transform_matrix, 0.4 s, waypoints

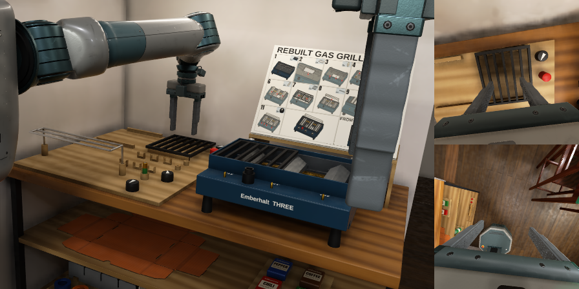R 668 -95 361, 0 0 -100, 0 -100 0, 128. L 119 928 90, -1 0 -100, 99 -13 -1, 74. Base. Camera 644 -469 468, -26 92 -27, 95 29 8
right matrix: 1.000 0.000 -0.003 0.668 0.000 -1.000 -0.001 -0.095 -0.003 0.001 -1.000 0.361; gripper: 0.128
left matrix: 0.130 0.991 -0.009 0.119 0.991 -0.130 0.004 0.928 0.002 -0.009 -1.000 0.090; gripper: 0.074
base: 0.000 0.000 0.000

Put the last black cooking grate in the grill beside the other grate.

right matrix: 1.000 0.000 -0.001 0.668 0.000 -1.000 0.000 -0.095 -0.001 0.000 -1.000 0.361
left matrix: 0.130 0.992 -0.003 0.119 0.992 -0.130 0.002 0.927 0.002 -0.003 -1.000 0.039
